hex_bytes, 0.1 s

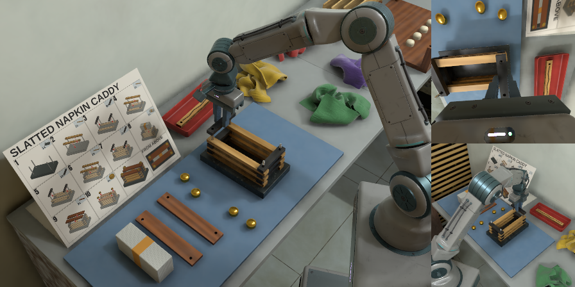R 15 945 975, -1 100 0, -77 -1 63, 19. Base. Camera 1091, 0 73 68, 100 0 0

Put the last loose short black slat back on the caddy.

7FF7FF86E800800800FFF800800800
